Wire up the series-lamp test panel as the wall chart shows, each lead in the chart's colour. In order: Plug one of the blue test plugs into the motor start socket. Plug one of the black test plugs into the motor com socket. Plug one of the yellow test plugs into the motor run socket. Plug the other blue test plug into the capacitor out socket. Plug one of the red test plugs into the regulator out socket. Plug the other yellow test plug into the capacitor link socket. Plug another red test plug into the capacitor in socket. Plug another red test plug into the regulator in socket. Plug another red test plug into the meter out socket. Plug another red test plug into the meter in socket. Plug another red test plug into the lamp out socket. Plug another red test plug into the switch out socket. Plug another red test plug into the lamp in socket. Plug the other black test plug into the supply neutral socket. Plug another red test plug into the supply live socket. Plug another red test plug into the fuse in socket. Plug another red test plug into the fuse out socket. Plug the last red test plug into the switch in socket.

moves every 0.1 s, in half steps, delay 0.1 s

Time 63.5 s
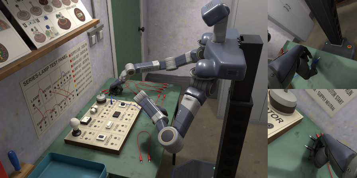C530 R456723613500600499402500519000t518536605i519556607m506544568r491540560l479539554e559672630 L528715519499600502418500443010t517471606i518435607m507456574r490460566l479461560e533674436

R500462496502498501500
R496436483507490498500m500500497r500501497l500501498e481466505
R493424467514480497500e471454502
R491436462522468498500m500500497l500501499e472458495
R491458462528458500500m500501498r499501499l500501499e475468492
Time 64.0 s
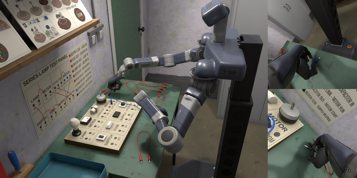C530 R455708608500600510400500504000t518536605i519556607m506544564r491541557l479540552e554664631 L528715519499600502418500443010t517471606i518435607m507456574r490460566l479461560e533674436

R492472465529456503500
R492478465530456505500
R492484465529454507500r500502499l500501500
R492488465529454509500
R493492463527454513500
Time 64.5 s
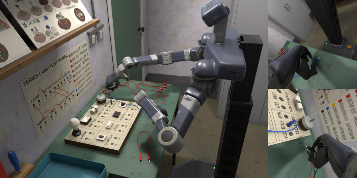C530 R451702599485593535407500462000t518536605i519556607m506545563r490543556l478542551e551660630 L528715519499600502418500443010t517471606i518435607m507456574r490460566l479461560e533674436

R494494461526454517500e501496503
R495498464525456518500e504498506
R496500466524456520500e506502507
R498504467522456521500
R496504471519456523500
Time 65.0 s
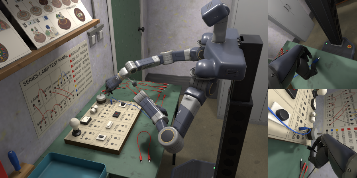C530 R448702590453578543432499427000t518536605i519556607m506545563r490543556l478542551e553660632 L528715519499600502418500443010t517471606i518435607m507456574r490460566l479461560e533674436

R498508473517460522500
R499510474514464520500
R501512477509470516500
R500512478506478513500
R502516484503488508500
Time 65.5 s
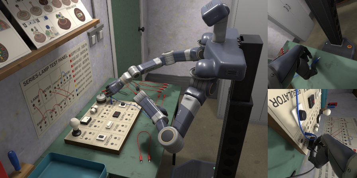C530 R446704582429563533458499409000t518536605i519556607m506545563r490543556l478542551e555662634 L528715519499600502418500443010t517471606i518435607m507456574r490460566l479461560e533674436

R504516489
R505510493499498502500
hold
Rt502514493i503486492
hold
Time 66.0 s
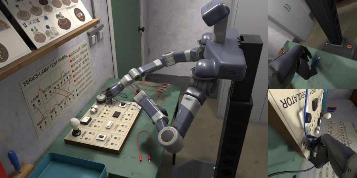C530 R446706581427561531460499408000t517536605i519556607m506545563r490543556l478542551e556664633 L528715519499600502418500443010t517471606i518435607m507456574r490460566l479461560e533674436

hold
R504498500
R505494498
R509494495
R511494494
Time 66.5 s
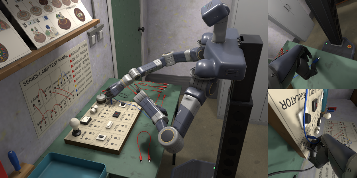C530 R447706580427562531460499408000t517536605i519556607m506545563r490543556l478542551e556664633 L528715519499600502418500443010t517471606i518435607m507456574r490460566l479461560e533674436

R510500495
R507504498
R506504500
R508502501
R508504501
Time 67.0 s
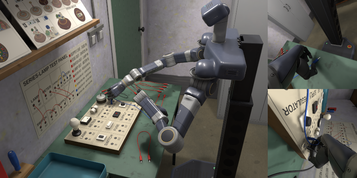C530 R448706580427561531460499408000t517536605i519556607m506545563r490543556l478542551e557665633 L528715519499600502418500443010t517471606i518435607m507456574r490460566l479461560e533674436

R506506500
R504506500
R504506500
hold
hold
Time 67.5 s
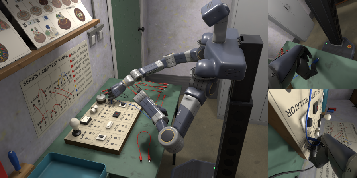C530 R449707579427561531460499408000t517536605i519556608m506545563r490543556l478542551e557666633 L528715519499600502418500443010t517471606i518435607m507456574r490460566l479461560e533674436

R509502499501512496500
R513502499500524496500t503512494i503487492
R513500499498530495500t502510495i502488493
R516500498496534494500i502489494
R517502496496540494500t502509495e489528461
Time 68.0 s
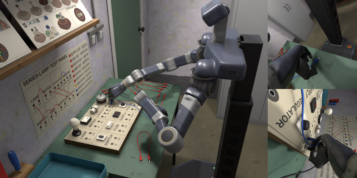C530 R451706580438565544442499419000t516536606i521556609m506545563r490543556l478542551e558674627 L528715519499600502418500443010t517471606i518435607m507456574r490460566l479461560e533674436

R518502492496542494500t502509496
R516502491496542494500i502490495
R514504491493540495500t503509496
R511504494497526497500i502490494
hold
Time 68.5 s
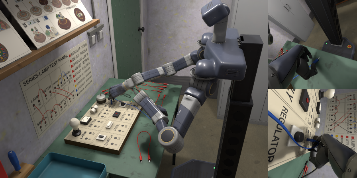C530 R454706579458569559418499443000t516536606i518557609m506545563r490543556l478542551e553678617 L528715519499600502418500443010t517471606i518435607m507456574r490460566l479461560e533674436

R504502500500502500500
hold
Rt502510495i502489493
R505508498t503516491i504483489m500500501r500500501l501499501
R506514496t504521487i505479484
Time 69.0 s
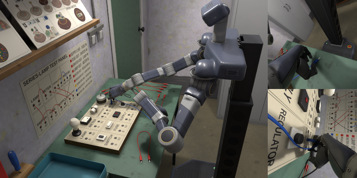C530 R454707579459569559417499444000t517536606i518557609m506545563r490543556l478542551e553678617 L528715519499600502418500443010t517471606i518435607m507456574r490460566l479461560e533674436

R508518497
R508518497m500500499r500500499l500500499
R510520497i505478484
R510522497
R509524499
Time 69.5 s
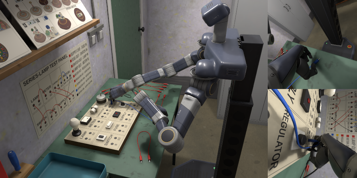C530 R455708578458569559417497444000t516537606i518557609m506545562r490543556l478541551e554679617 L528715519499600502418500443010t517471606i518435607m507456574r490460566l479461560e533674436

R506526500
R506526502
R506524500
R506522500
R506524500
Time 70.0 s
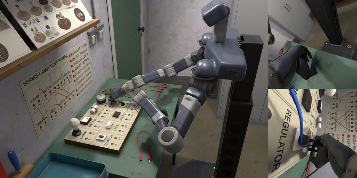C530 R455709579458569559417497444000t516537606i518557609m506545562r490543556l478541551e554679617 L528715519499600502418500443010t517471606i518435607m507456574r490460566l479461560e533674436

R506524500501500496500
hold
hold
hold
hold
